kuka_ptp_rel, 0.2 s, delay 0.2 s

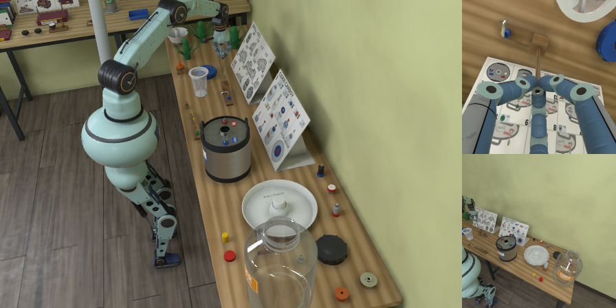R joints -42 60 55 -3 62 -34, 496 451 243, 0 1 -100, 22 98 1, 3, tips 0 -11 146, 7 4 146, -9 5 146. Torso joints 318. Base. Camera 166 -1625 1460, 12 73 -67, 98 -21 -6

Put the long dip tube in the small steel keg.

PTP_REL {A1 -0.10, A2 -1.55, A3 -0.91, A4 0.05, A5 2.48, A6 -0.04}
GRIP(0.0)
